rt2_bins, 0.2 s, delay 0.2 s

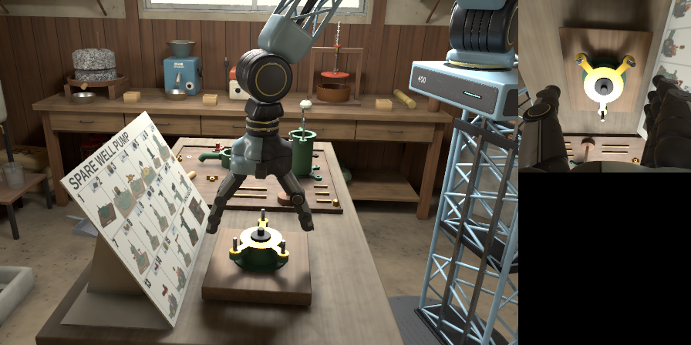R 689 263 995, 0 0 -100, 96 -29 0, 152, tips 0 -92 176, 30 91 178, 0 90 178, -30 90 178. Base. Camera 859 985 1392, -21 -90 -37, -98 21 2

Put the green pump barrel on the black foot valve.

0 112 95 138 128 128 128 33 128 134 128 128 123 128 128 122 128 128 123 128 128 128 128
